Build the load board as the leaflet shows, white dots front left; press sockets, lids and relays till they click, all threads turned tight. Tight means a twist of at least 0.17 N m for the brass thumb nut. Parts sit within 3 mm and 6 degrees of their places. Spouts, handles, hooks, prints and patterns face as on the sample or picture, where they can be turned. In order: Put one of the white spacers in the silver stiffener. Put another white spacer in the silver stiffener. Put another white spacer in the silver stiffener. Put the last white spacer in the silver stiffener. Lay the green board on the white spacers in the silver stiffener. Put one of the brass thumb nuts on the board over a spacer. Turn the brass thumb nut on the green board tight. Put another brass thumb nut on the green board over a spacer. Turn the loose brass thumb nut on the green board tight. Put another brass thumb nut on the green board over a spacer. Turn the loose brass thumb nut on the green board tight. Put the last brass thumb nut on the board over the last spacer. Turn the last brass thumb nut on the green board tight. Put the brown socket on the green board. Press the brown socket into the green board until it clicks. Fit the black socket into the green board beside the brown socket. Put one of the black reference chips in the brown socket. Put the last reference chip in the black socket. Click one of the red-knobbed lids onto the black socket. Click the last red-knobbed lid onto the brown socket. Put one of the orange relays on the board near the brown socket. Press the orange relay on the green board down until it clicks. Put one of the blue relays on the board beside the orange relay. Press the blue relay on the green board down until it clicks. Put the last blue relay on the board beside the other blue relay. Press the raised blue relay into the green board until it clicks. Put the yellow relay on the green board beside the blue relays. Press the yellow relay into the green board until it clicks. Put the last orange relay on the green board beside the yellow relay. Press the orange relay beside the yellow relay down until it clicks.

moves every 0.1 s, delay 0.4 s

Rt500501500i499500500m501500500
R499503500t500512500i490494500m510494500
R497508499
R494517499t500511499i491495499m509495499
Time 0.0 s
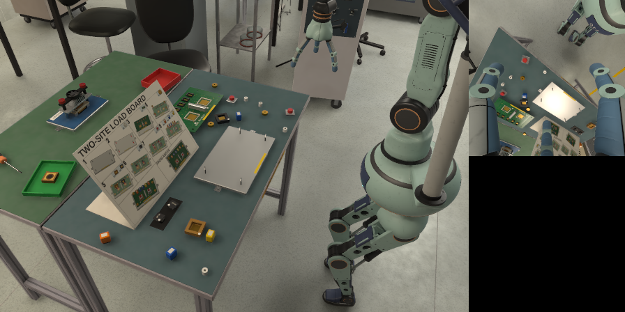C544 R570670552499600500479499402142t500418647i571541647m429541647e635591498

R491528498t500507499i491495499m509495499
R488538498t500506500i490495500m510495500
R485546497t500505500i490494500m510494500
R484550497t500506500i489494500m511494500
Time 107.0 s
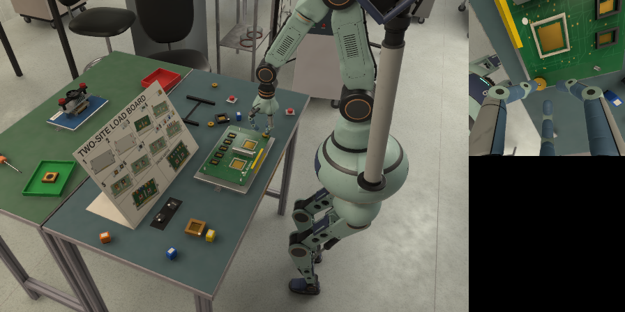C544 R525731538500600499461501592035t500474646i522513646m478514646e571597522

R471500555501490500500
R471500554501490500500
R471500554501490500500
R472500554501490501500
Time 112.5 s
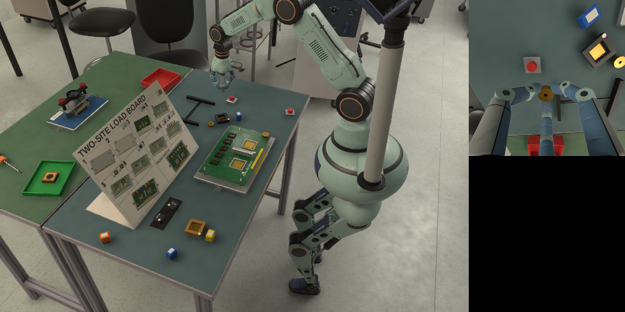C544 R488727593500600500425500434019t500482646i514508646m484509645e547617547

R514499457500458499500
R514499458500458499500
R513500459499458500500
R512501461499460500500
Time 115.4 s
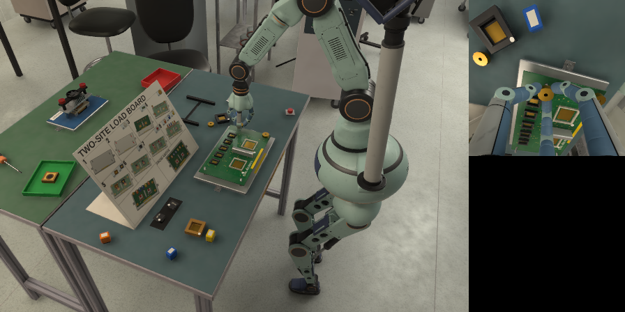C544 R505734541500600499579500439020t500482646i514508646m484509646e556604526

R500504500
Rt500517491i480489488m519487488
Rt500519490i477488486m521486486
Rt500521488i475486483m524484483
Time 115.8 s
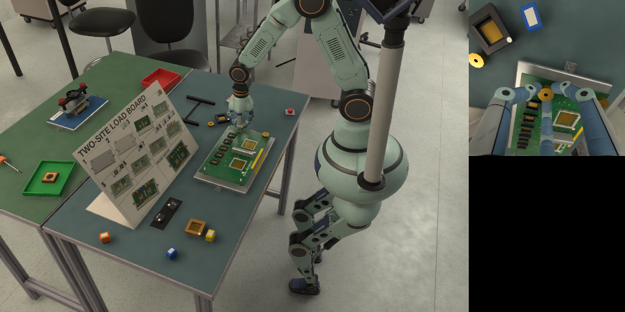C544 R505737541500600499579500439019t500482646i514508646m484509646e555605526

Rt500522488i474485482m525484482
R500502499500505500500
R499502499500526500500
R499502499500547500500
R499502500500556500500
R498502500500558500500
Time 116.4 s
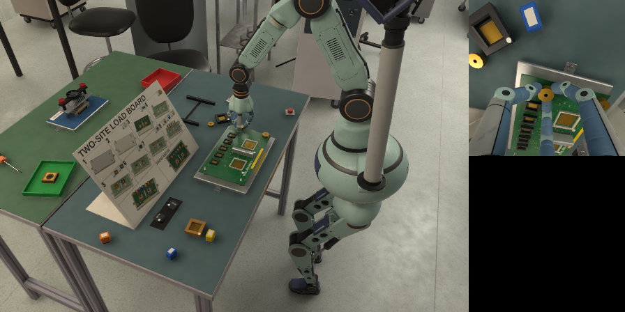C544 R505737542500600499579500438019t500482646i514508646m484509645e555605526

R498502500500558500500
R498502500500558500500
R498502501500557500500i472487482m524482482
R498502501500557500500
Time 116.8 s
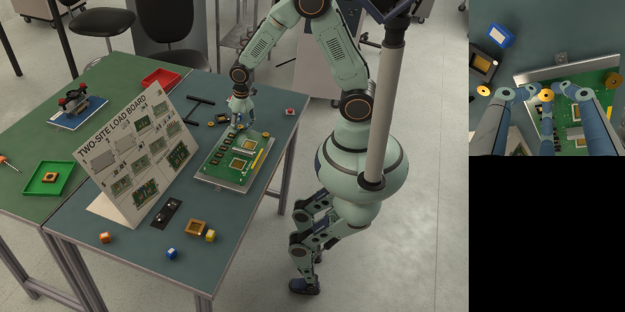C544 R505737541500600500522500402019t500483645i515507646m484510645e554605526

R498502501500559500500
R498502501500558500500
R498502501500558500500i472489482
R498502502500557500500
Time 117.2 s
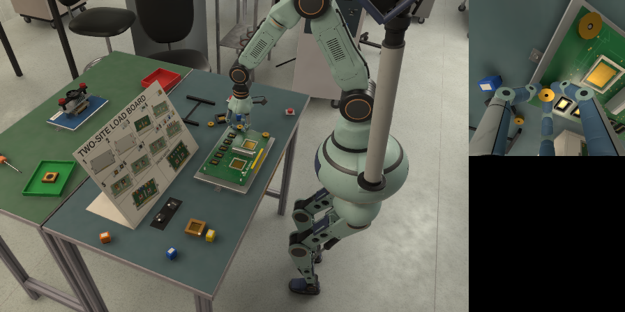C544 R505737541500600500439500420019t500483645i515506646m484510645e554605526

R499502502500558500500
R499502502500559501500
R499502502500558500500i471490482m523482483
R500502502500557500500
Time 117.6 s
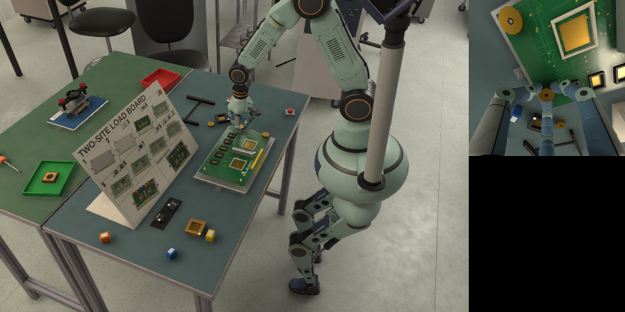C544 R504737541500600500400500495019t500483645i515506646m484510645e554605526

R500502502500558500500
R501502501500558500500
R501502501500558500500
R501502501500558500500
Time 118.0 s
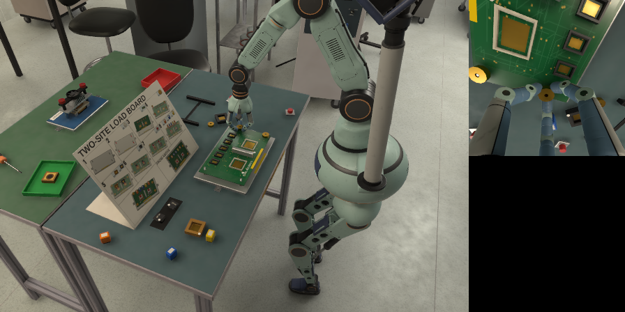C544 R504737541500600499432501573019t500483645i515507646m484509645e554605526

R502502500500558499500i474488483m526484482
R502502500500558499500
R502502499500558500500
R502502499500558500500t500515492i482491489m520488488
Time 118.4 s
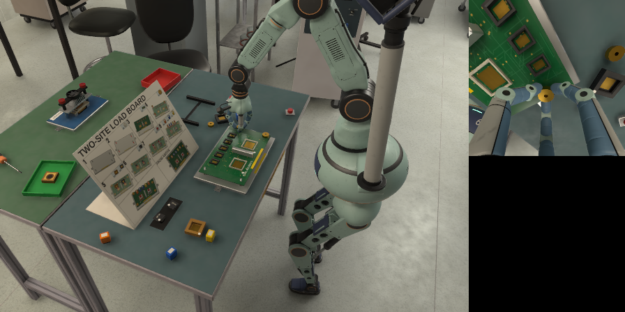C544 R503737541499600499512501599019t500483645i513508646m482508645e554605526

R501502499500558499500t500504498i494497497m506496497
R501502498500547499500t500498500i501501500m499500500
R501502498500505500500t500496500i502501500m497501500
R500502499500464500500t500496500i502502499m496501500
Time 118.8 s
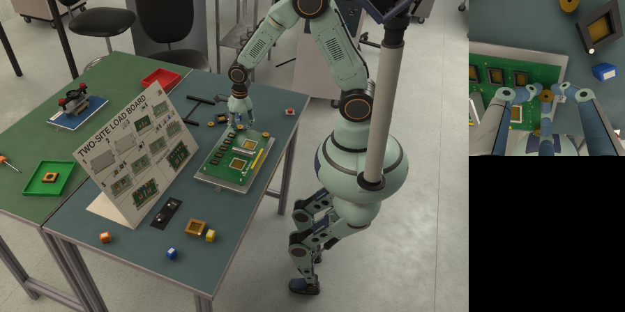C544 R504737542499600499589501545019t500484645i513508646m482509645e554605526

R500501499500446500500i501501499m497501500
R500500499500442500500m500499500
R500500500500442500500m501499500
R500500500500443500500
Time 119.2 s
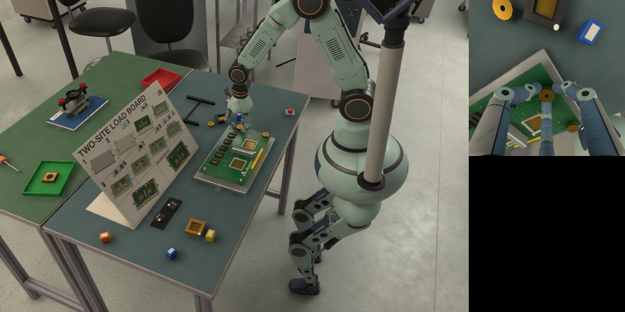C544 R504737541500600499597500524025t500480645i516510646m480510645e554606526

R500500500500442500500t500499500i503501500
R500499500500442500500t500498501i503501501m500501501
R500499500500442500500t500497501i504501501m499502501
R500500500500443500500
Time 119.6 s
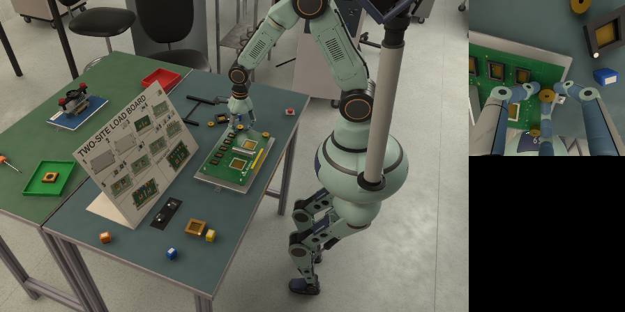C544 R504738541500600500544500590027t500479645i517511646m479510645e554606526

R500500500500443500500
R500500500500443500500m500501500
R500500500500442500500
R500500500500442499500
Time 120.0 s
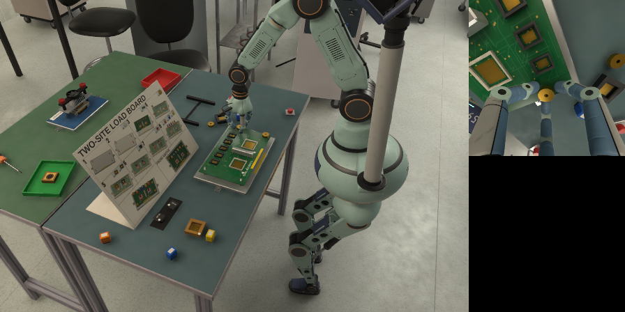C544 R504737541500600500459500591031t500477646i520512646m479511646e554605526

R500500501500442499500
R500500500500443500500
R500500500500443500500
R500500500500443500500
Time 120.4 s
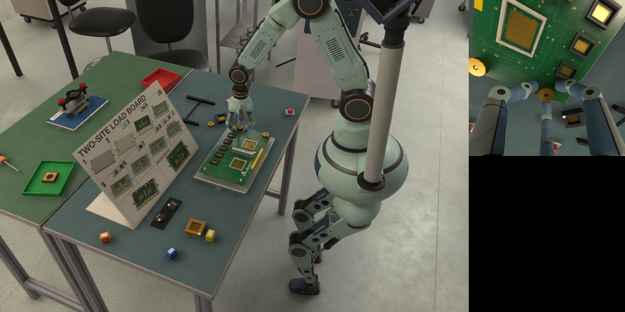C544 R504737541500600500404500526032t500476646i521512646m479512646e554605526

R500500500500443500500
R500500500500442500500
R500500500500442500500
R500500500500442500500
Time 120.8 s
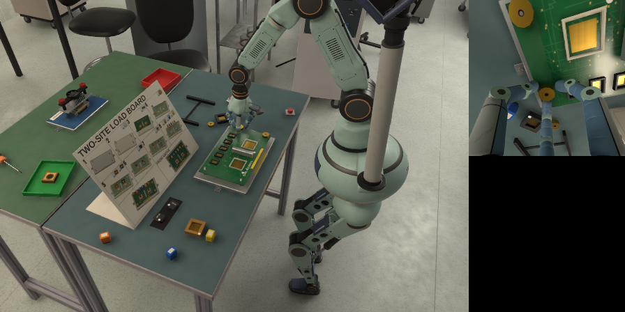C544 R504737541500600500418500443032t500476646i521512646m479512646e554605526

R500500500500442500500
R500500500500443500500t500504500i496498500m504498500
R500500500500442500500
R500500500500447500500t500504500i496498500
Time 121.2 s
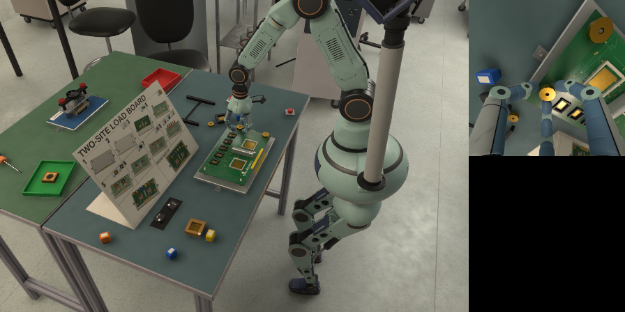C544 R504737541500600500503500400032t500476646i521512646m479512646e554605526

R500500500500469500500t500504500i499500500m504498500
Rt500504500i501500500m504498500
Rt500504500i501500500m500500501
Rt500504498i493495497m507496497
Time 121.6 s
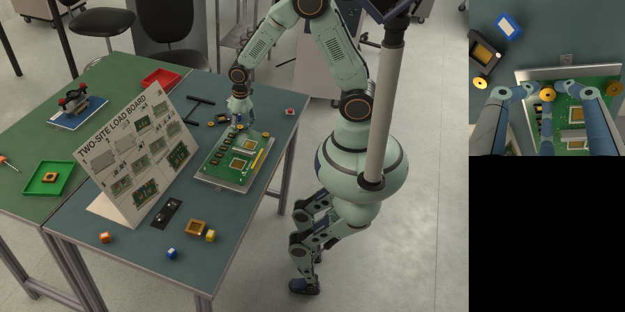C544 R504737541500600499571500429026t500479646i519511647m482510646e554606526

R501500500500506500500t500512494i482490491m517490490
R501500500500527500500t500518489i474485484m525485482
R500500500500547500500t500515492i480490489m520488487
R500500500500555500500t500515492i479491488m521487487
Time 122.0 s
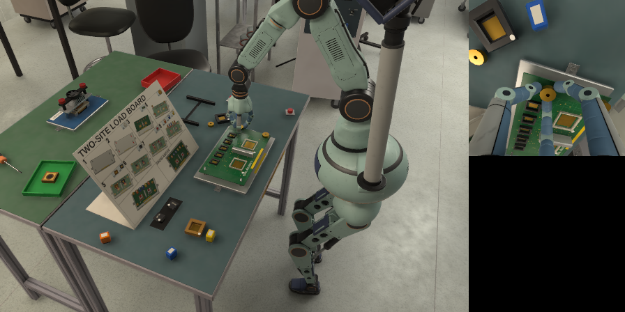C544 R504737541500600499582500443024t500482647i519511647m483510647e554605526

R500499500500557500500t500517491i476490486m523486485
R500499500500558500500t500519489i473488483m526484482
R499499499500558500500t500520489i472488482m527483481
R499499499500558500500
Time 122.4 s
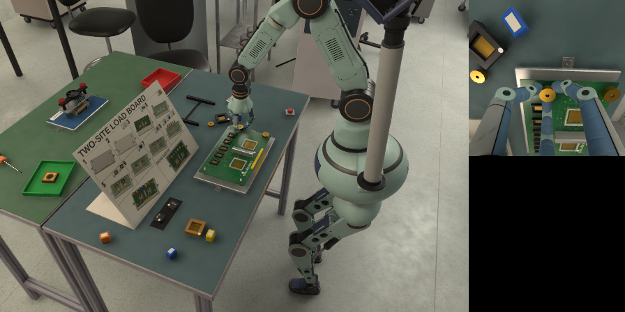C544 R504737541500600499546500411019t500483645i517508646m485509646e554606526

R499499500500558500500m526483481
R499499500500558500500
R499499500500557500500
R498499500500557500500
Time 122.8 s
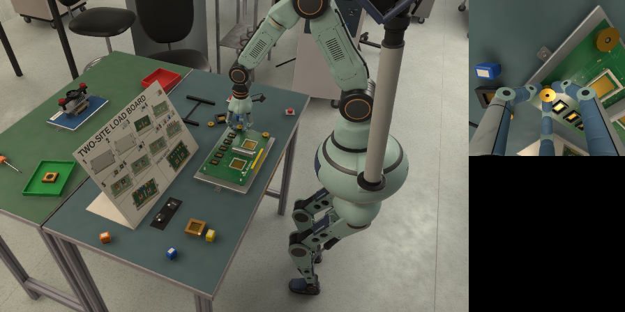C544 R504737541500600500460499408019t500483645i517507646m485509646e554605526

R498499500500558500500
R498499500500557500500t500521488i472490482
R498499500500558500500
R499499501500558500500
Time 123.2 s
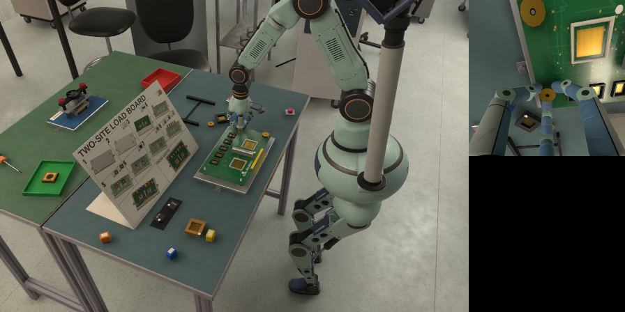C544 R504737541500600500404500472019t500483645i516507646m485509646e554606526

R499499501501558500500
R499499501501558500500
R499499501500558501500
R499499501500557501500
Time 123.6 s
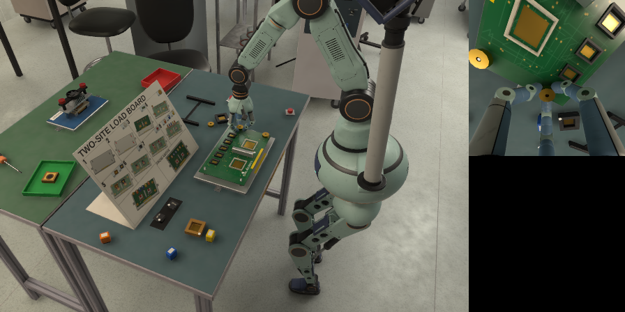C544 R504738541500600499417501556019t500483646i516508645m484508646e554606526

R499499501500557500500
R500499501500558500500
R500499501500559500500
R500499501500558500500i474490483
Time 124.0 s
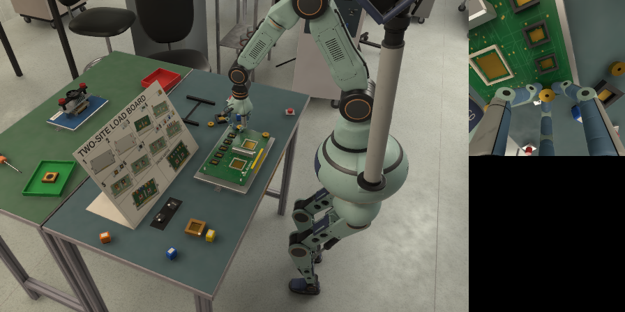C544 R504738541500600499490501599019t500483646i515508645m484508646e554606526

R500499501501558500500t500515492i481492489m520488487
R500499500501558500500t500504498i494497497m506496497
R500499500500547500500t500499500i501500500m499501500
R500499500500504500500t500496500i503501500m498501500
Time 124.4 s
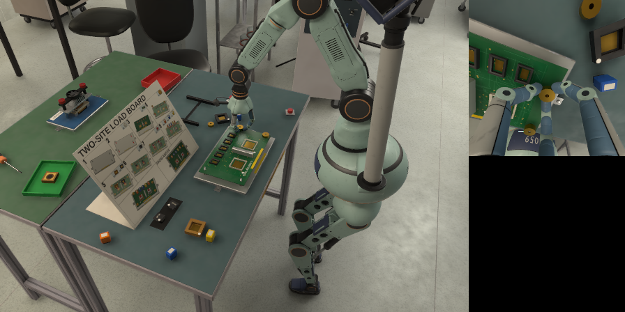C544 R504738541500600499570501571019t500483645i515508645m484508646e554606526

R500500500500462500500t500496500i503502500m497502500
R501500500500445500500
R501500500500442500500
R500500500500442500500t500499500i501501500m499501500
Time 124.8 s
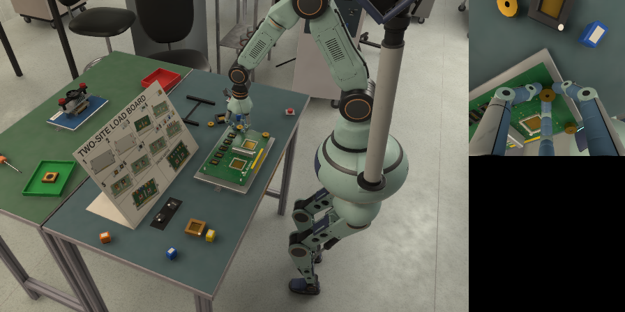C544 R504737541500600500600500509023t500482646i517509646m482509647e554606526

R500500500500442500500t500498500i502501500m499501500
R500500500500443500500t500498501m499501500
R500499500500443500500t500498501i502501501
R500499500500443500500m500501500
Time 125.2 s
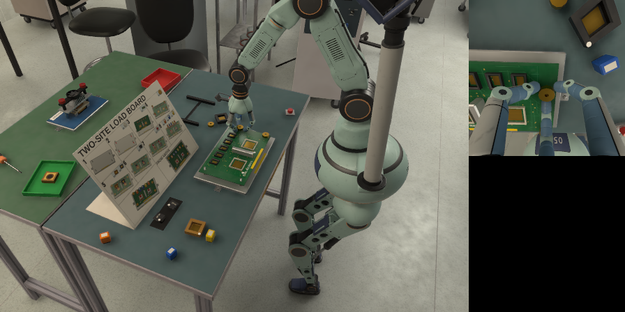C544 R504737541500600500562500579029t500478646i519511646m480511647e554605526

R500500500500443500500t500499500m500501500
R500500500500443500500
R500500500500443500500
R500500500500442500500
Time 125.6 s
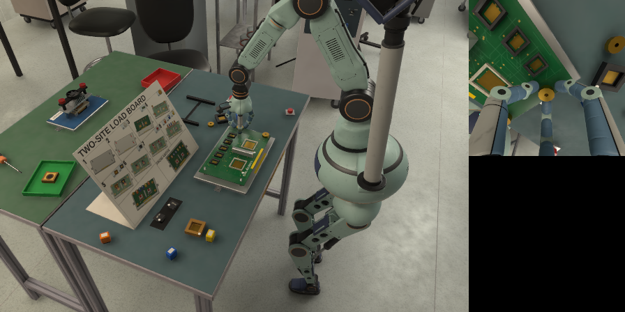C544 R504737541500600500479500598032t500476647i521512646m479512647e554605526

R500500500500442499500
R500500500500442499500
R500500500500442500500
R500499500500443500500
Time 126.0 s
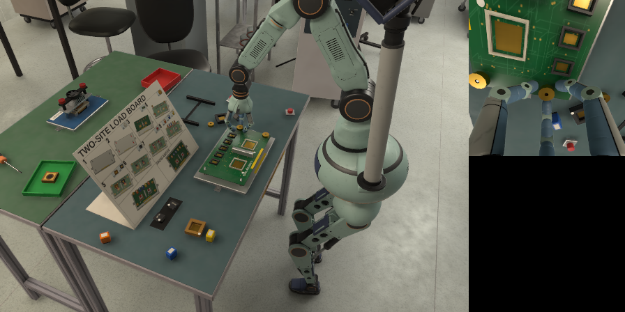C544 R504737541499600500412500547034t500475646i522512647m479512647e554605526

R500499500500443500500
R500500500500442500500
R500500500500442500500
R500500500500442500500
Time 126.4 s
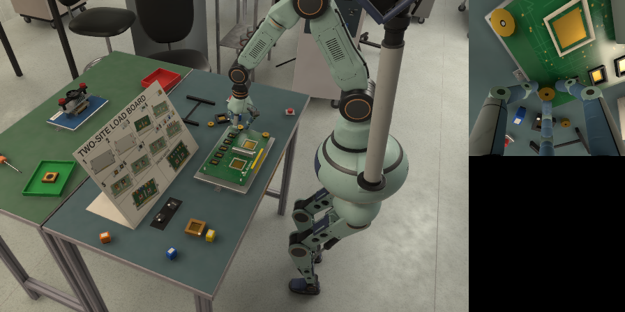C544 R504737541500600500408500462034t500475646i522512647m479512647e554605526

R500500500500442500500
R500500500500443500500
R500500500500443500500t500505500i495498500m504497500
R500499500500442500500
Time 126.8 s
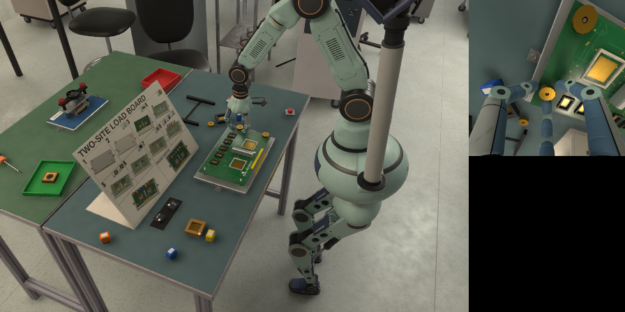C544 R504737541500600500470500405034t500475646i522512647m479512647e554605526

R500499500500447500500t500505500i495498500m504497500
R500500500500469500500t500505500i495497500m505498500
Rt500505500i495497500m505498500
Rt500501499i498498499m502499499
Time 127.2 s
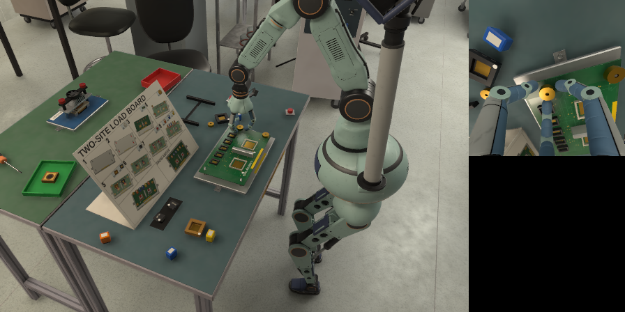C544 R504737541500600500554500416030t500477647i520511647m480511647e554605526

Rt500510495i487492492m513493492
R500501500500506500500t500518490i477486484m524487484
R500500500500527500500t500523487i472484479m529484480
R500499500500547500500m527484481
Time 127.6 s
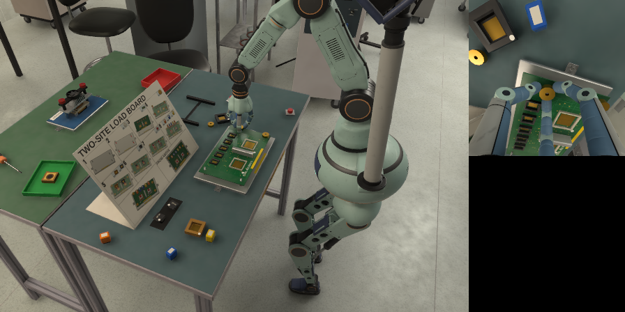C544 R504737541500600500582500443023t500481647i516510648m483509648e554605526

R500499500500556500500i472487481
R500499500500557500500
R500499500500557500500i471488481
R499499500500558500500
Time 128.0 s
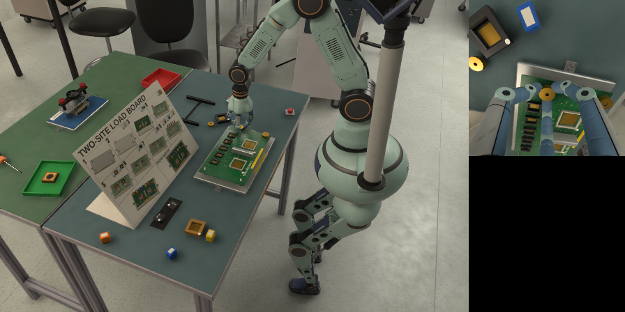C544 R504737541500600500563500422019t500483646i516507646m485510646e554605526

R499499500500558500500
R499499500500558500500
R499499500500557500500i471489481m525482481
R499499500500558500500
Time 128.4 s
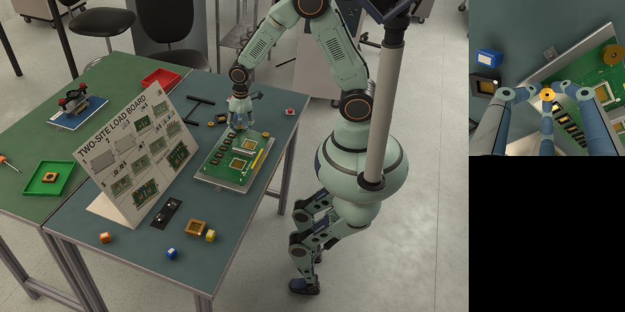C544 R504737541500600499482499402019t500483645i516507646m485510646e554605526

R499499501500558500500
R499499501500557500500
R499499501500557500500
R499499501500557500500
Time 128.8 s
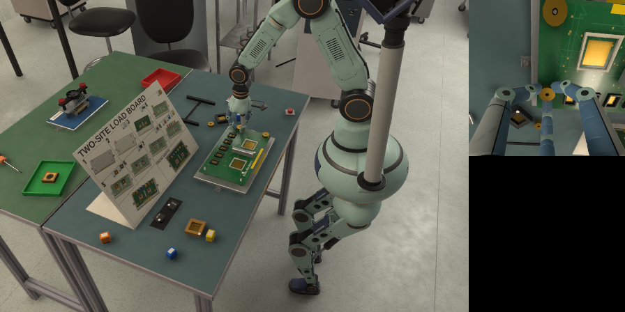C544 R504737541500600500413500452019t500483646i516507646m485509646e554605526

R499499501500558500500i470490481m526482481
R499499501500558500500
R500499501500558500500
R500499502500557500500
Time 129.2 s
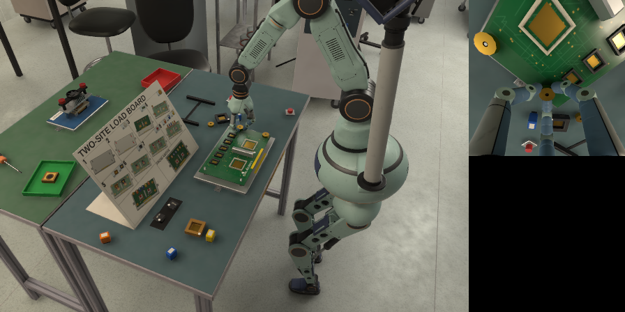C544 R504737541500600500407500536019t500483646i516507646m485509646e554605526

R500499502500558500500
R500499501500557500500
R501499501501558500500
R501499501501557500500
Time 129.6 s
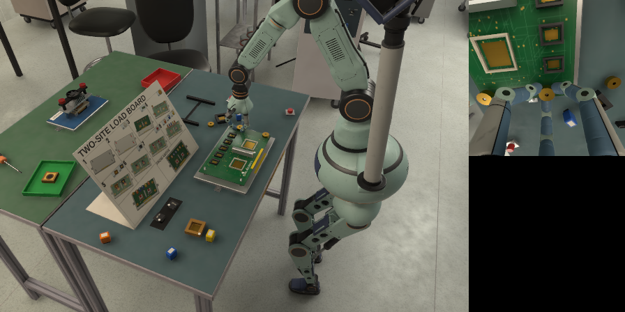C544 R504737541500600499469501595019t500483646i515508646m484508646e554605526

R501499501500557500500i473489482
R501499500500557500500t500515492i480492488m521488487
R501499500500557500500t500504498i494497497m507496497
R501499500500547500500t500499500i501500500m499500500
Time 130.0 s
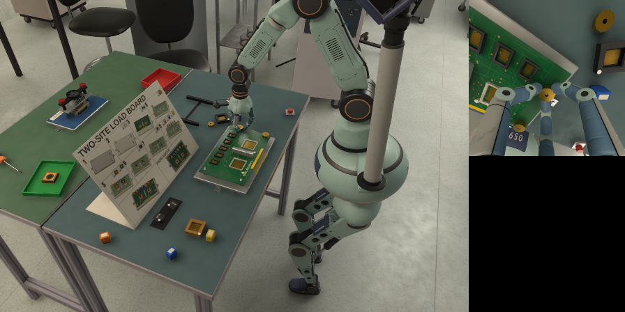C544 R504737541500600500553500585019t500483646i514509646m483508646e554605526

R500500500500504500500t500497500i503502500m497501500
R500500500500463500500t500496500i503503500m496502500
R500500500500445500500
R500500500500442500500i502501500
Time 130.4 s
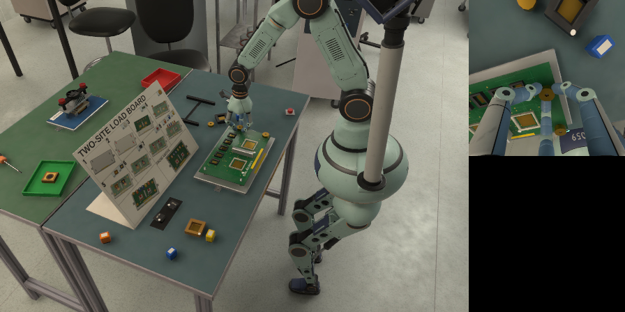C544 R504737542500600499599500516021t500482646i515509646m483508646e554605526

R500500500500442500500t500499500i503501500m499501500
R500500500500442500500t500499500m500502500
R500500500500442500500t500498501
R500500500500442500500i502500501
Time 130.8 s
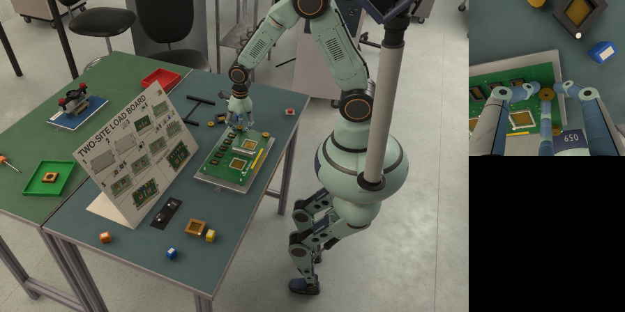C544 R504737541500600500577500563029t500478646i518511646m479510647e554605526

R500500500500442500500
R500500500499443500500
R500500500499443500500
R500500500500443500500
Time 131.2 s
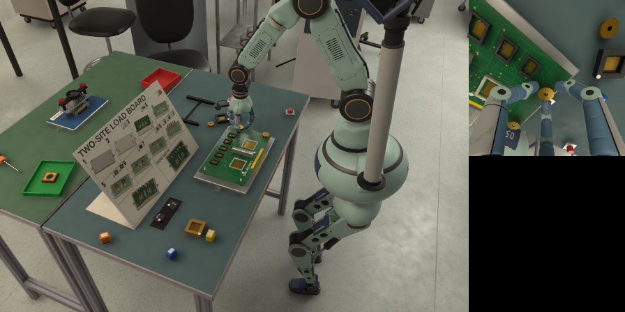C544 R504737541500600500501500600032t500476646i520512646m479512647e554605526

R500500500500442500500
R500500500500442500500
R500500500500443500500
R500500500500442500500
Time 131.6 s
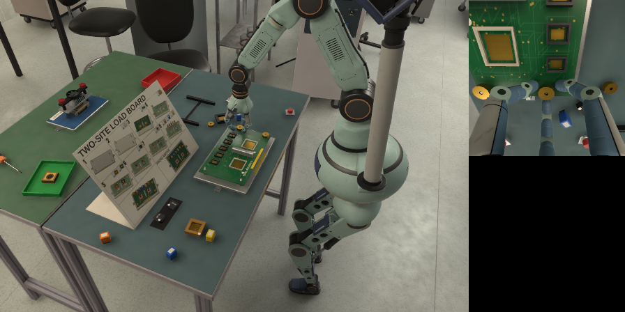C544 R504737541500600499424500565033t500475647i522512647m479512647e554605526

R500500500500442500500
R500500500500443500500
R500500500500443500500
R500500500500442500500
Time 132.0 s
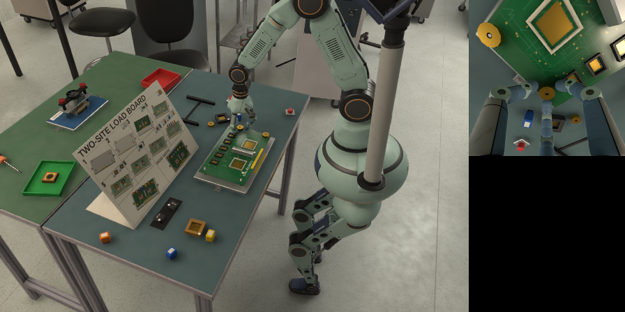C544 R504737541500600500402500482033t500475647i522512647m479512647e554605526

R500500500500442500500
R500500500500442500500
R500500500500442500500
R500500500500443500500t500506500i495497500m504498500
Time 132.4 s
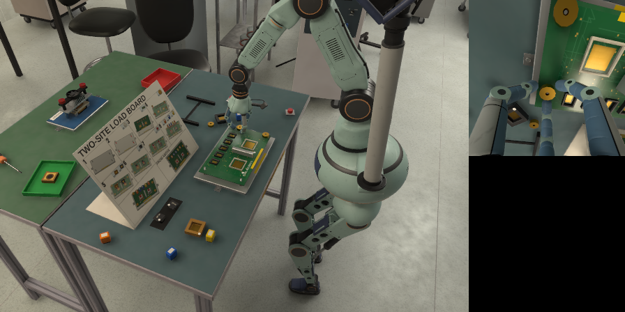C544 R504737541500600499451499413033t500475647i522512647m479512647e554605526

R500500500500442500500
R500500500500448500500t500506500i494497500m504498500
R500500500500469500500t500506500i494497500m505497500
R500500500500490500500t500501500i494497500
